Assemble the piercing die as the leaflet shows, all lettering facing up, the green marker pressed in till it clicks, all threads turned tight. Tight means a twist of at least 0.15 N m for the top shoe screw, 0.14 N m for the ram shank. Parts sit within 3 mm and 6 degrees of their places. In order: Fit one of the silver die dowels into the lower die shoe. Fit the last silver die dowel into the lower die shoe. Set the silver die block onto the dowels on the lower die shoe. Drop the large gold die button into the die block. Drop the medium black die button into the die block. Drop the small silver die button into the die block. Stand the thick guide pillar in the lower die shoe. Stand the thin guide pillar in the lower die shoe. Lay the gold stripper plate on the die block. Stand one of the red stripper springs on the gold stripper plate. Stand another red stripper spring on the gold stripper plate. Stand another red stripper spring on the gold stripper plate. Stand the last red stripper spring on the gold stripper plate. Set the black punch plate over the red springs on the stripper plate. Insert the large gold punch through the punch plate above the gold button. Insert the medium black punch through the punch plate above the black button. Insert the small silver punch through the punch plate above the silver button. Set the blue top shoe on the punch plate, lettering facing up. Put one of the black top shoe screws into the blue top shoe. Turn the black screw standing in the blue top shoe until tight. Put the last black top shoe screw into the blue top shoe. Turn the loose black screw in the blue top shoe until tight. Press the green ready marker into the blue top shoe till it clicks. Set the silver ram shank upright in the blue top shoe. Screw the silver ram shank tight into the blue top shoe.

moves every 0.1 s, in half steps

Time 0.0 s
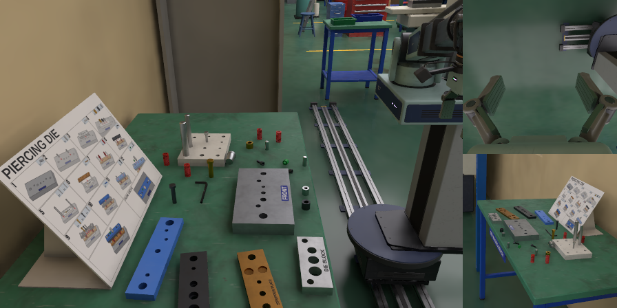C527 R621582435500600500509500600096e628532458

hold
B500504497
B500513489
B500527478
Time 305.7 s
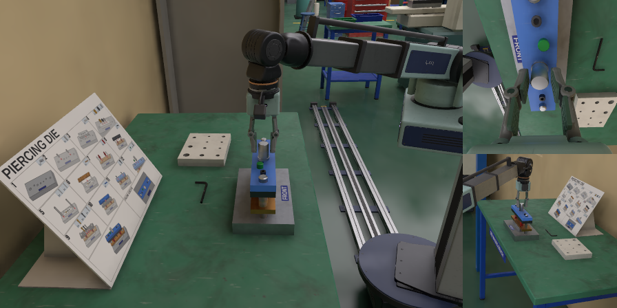C527 R516594445500600500400500500031e536542458

R500500500500352500500
R500500500500352500500
R500500500500354500500
R501500498500354500500
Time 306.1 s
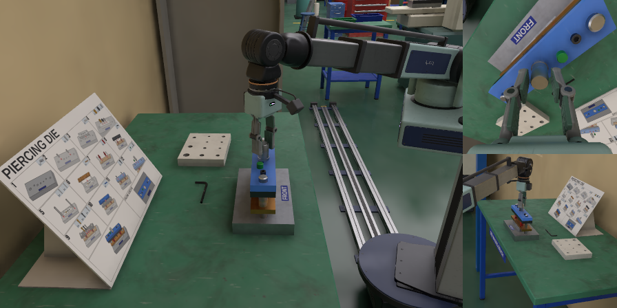C527 R516594445500600500436500423031e536542458

R503500499500352500500
R502500501500352500500
R500500500500378500500
R500500500500426500500
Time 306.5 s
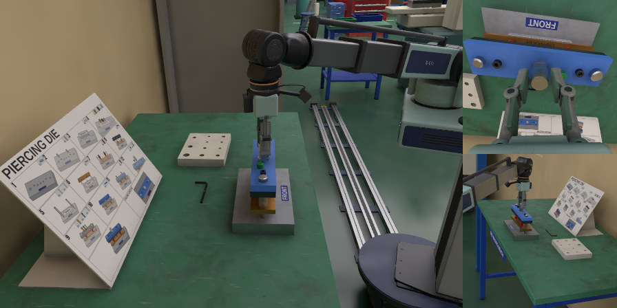C527 R516594445500600500516500401031e537542458

hold
R500500500
hold
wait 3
R500502500
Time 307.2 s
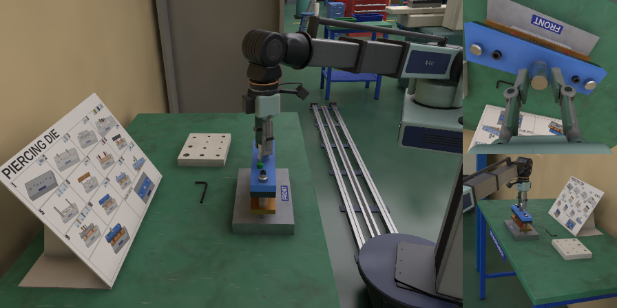C527 R516594445500600500529500404031e537542458

hold
hold
hold
R499500502500548500487
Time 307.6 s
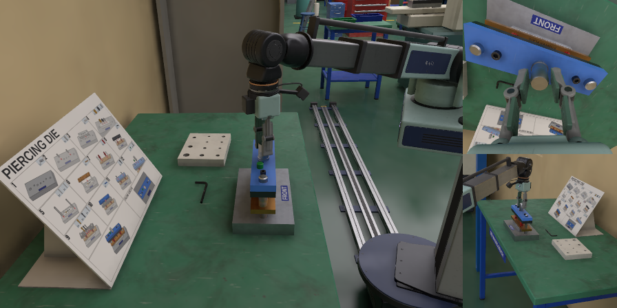C527 R516594445500600500529500404031e537542458

R499500502500598500500
R499500502500634500500
R500500500500644500500
R500500500500646500500
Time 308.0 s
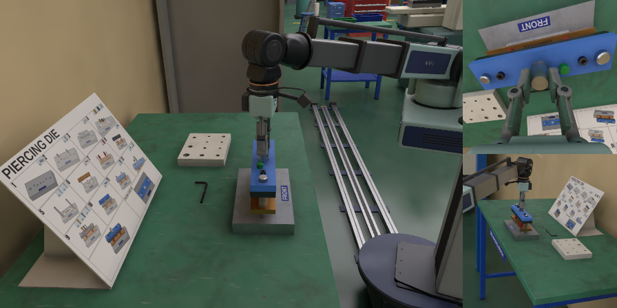C527 R516594445500600500464500407024e536542458

R500500500500648500500
R500500500500648500500
R500500500500648500500
R500500500500648500500
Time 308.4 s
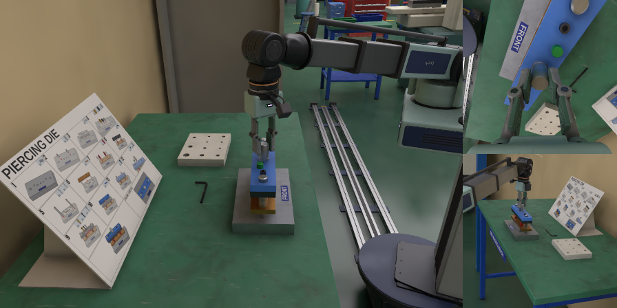C527 R516594445500600500405500468024e536542458

R500500500500648500500
R500500500500648500500
R500500500500648500500
R500500500500648500500
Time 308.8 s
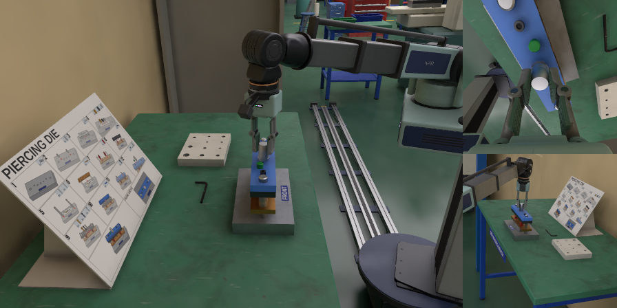C527 R516594445500600500415500553024e537542458

R500500500500646500500
R500500500500646500500
R500500500500648500500
R500500500500648500500
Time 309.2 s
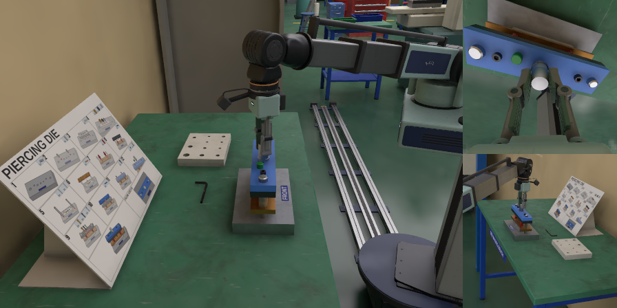C527 R516594445500600500486500599024e537542458

R500500500501648498500
R500500500501648498500
R500500500500648500500
R500500500500648500500
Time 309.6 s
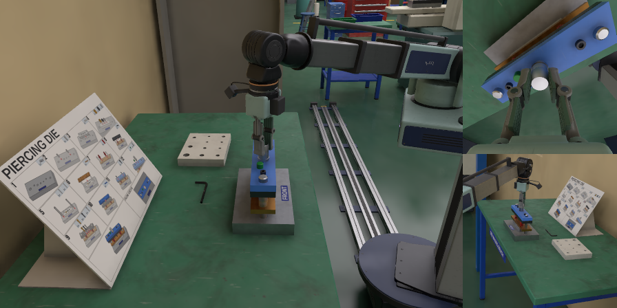C527 R516594445500600500568500573024e537542458

R500500500500646500500
R500500500500646500500
R500500500500648500500
R500500500500648500500
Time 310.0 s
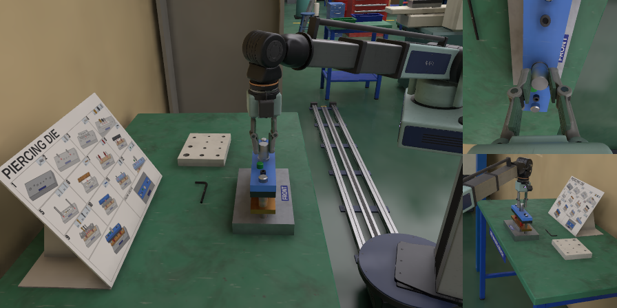C527 R516594445500600500600500495024e537542458

R500500500500632500510
R500498500500550500507
R500498500500456500500
R500498500500386500500
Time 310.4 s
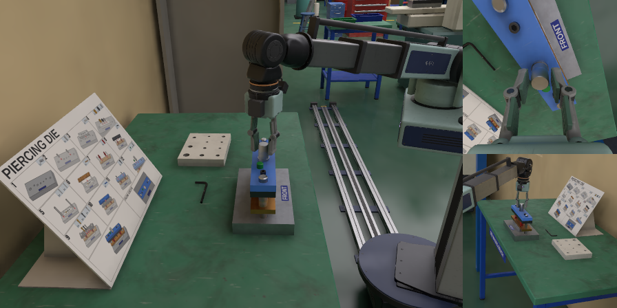C527 R516594445500600500590500455031e537542458

R500500500500360500500
R500500500500354500500
R500500500500352500500
R500500500500352500500
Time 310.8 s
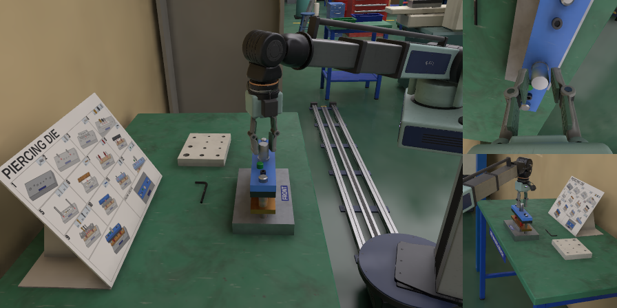C527 R516594445500600500593500538031e537542458

R500500500500352500500
R500500500500352500500
R500500500500352500500
R500500500500352500500
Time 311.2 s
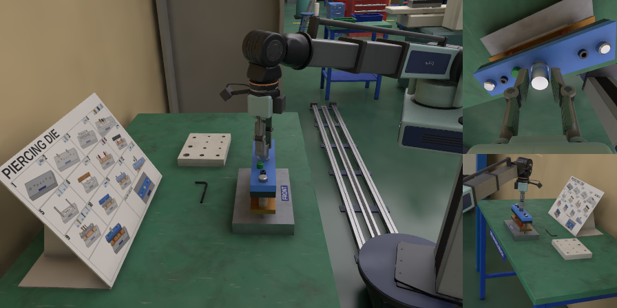C527 R516594445500600500529500596031e537542458

R500500500500354500500
R500500500500354500500
R500500500500354500500
R500500500500352500500
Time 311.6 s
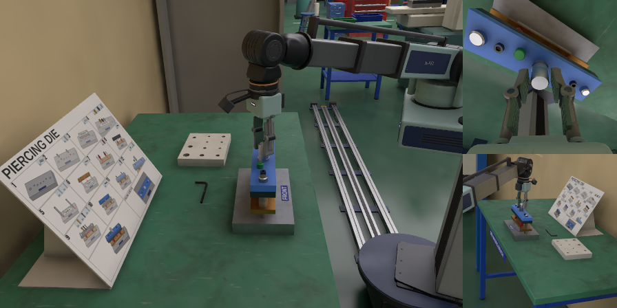C527 R516594445500600500445501584031e536542458

R500500500500352500500
R500500500500352500500
R500500500499352502500
R500500500499352502500
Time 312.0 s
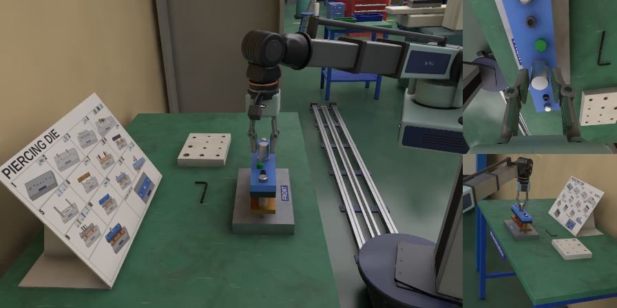C527 R516594445500600500401501511031e536542458

R502498501499352502500
R500498500500354500500
R500500500500354500500
R500500500500354500500
